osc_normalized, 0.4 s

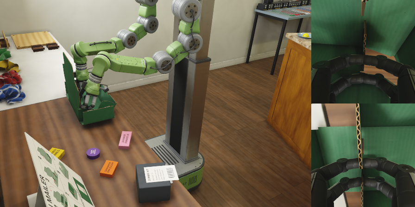R 526 -101 33, 1 0 -100, 5 100 0, 0, tips 19 -8 130, 18 6 130, -18 5 129, -18 -9 130. L 602 130 75, 47 0 -88, 0 100 0, 0, tips 18 5 129, 18 -5 130, -18 -4 130, -18 5 130. Base. Camera 912 1332 800, -45 -74 -50, -87 50 3

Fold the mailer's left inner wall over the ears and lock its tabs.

[0.010, 0.000, -0.133, 0.000, 0.000, 0.000, 1.00, 0.000, 0.000, 0.000, 0.000, 0.000, 0.000, 0.000, 0.000, 0.000, 0.000, 0.000, 0.000, -0.007, 0.000, 0.005, 0.000, 0.000, 0.000, 1.00, 0.000, 0.000, 0.000, 0.000, 0.000, 0.000, 0.000, 0.000, 0.000, 0.000, 0.000, 0.000, 0.000, 0.000, 0.000]
